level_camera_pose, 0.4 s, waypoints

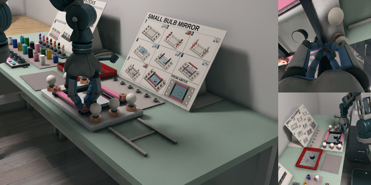R -155 436 965, 0 100 0, -46 0 -89, 18, tips 0 -19 157, 18 0 158, 0 19 158, -19 0 158. Camera 501, 1 38 92, 100 -4 0
R461609491500600500454500411018t500500500i500500500m500500500r500500500

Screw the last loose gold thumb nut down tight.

R461610491500600500401500483017i501500500m500499500r501500500
